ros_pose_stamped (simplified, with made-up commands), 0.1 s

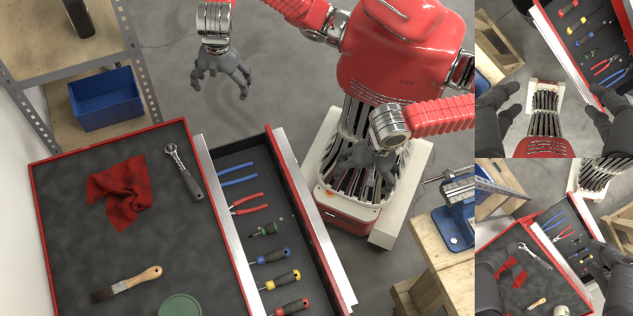R 493 -337 589, 2 0 -100, -20 98 0, 99, tips 18 -58 147, 18 57 147, -18 57 147, -18 -57 147. L 526 56 483, 6 -8 -100, 15 -98 8, 99, tips 18 58 147, 18 -57 147, -18 -57 147, -18 57 147. Camera 1172 107 1755, -39 -24 -89, -45 89 -5
right_pose: {position: {x: 0.4930, y: -0.3367, z: 0.5894}, orientation: {x: -0.103, y: 0.995, z: -0.001, w: 0.012}}
right_gripper: {position: 0.0987}
right_thumb: {thumb_x: 0.0184, thumb_y: -0.0581, thumb_z: 0.1470}
right_index: {index_x: 0.0184, index_y: 0.0567, index_z: 0.1470}
right_middle: {middle_x: -0.0184, middle_y: 0.0567, middle_z: 0.1470}
right_ring: {ring_x: -0.0184, ring_y: -0.0567, ring_z: 0.1470}
left_pose: {position: {x: 0.5260, y: 0.0564, z: 0.4827}, orientation: {x: 0.996, y: 0.078, z: 0.027, w: 0.040}}
left_gripper: {position: 0.0989}
left_thumb: {thumb_x: 0.0184, thumb_y: 0.0582, thumb_z: 0.1469}
left_index: {index_x: 0.0184, index_y: -0.0567, index_z: 0.1469}
left_middle: {middle_x: -0.0184, middle_y: -0.0567, middle_z: 0.1469}
left_ring: {ring_x: -0.0184, ring_y: 0.0567, ring_z: 0.1469}

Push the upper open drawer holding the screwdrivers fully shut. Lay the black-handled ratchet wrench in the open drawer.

right_pose: {position: {x: 0.5147, y: -0.3421, z: 0.5718}, orientation: {x: -0.155, y: 0.988, z: 0.001, w: 0.017}}
right_gripper: {position: 0.0835}
right_thumb: {thumb_x: 0.0184, thumb_y: -0.0520, thumb_z: 0.1470}
right_index: {index_x: 0.0184, index_y: 0.0457, index_z: 0.1470}
right_middle: {middle_x: -0.0184, middle_y: 0.0457, middle_z: 0.1470}
right_ring: {ring_x: -0.0184, ring_y: -0.0457, ring_z: 0.1470}
left_pose: {position: {x: 0.5192, y: 0.0506, z: 0.4492}, orientation: {x: 0.990, y: 0.117, z: 0.043, w: 0.060}}
left_gripper: {position: 0.0837}
left_thumb: {thumb_x: 0.0184, thumb_y: 0.0522, thumb_z: 0.1469}
left_index: {index_x: 0.0184, index_y: -0.0457, index_z: 0.1469}
left_middle: {middle_x: -0.0184, middle_y: -0.0457, middle_z: 0.1469}
left_ring: {ring_x: -0.0184, ring_y: 0.0457, ring_z: 0.1469}
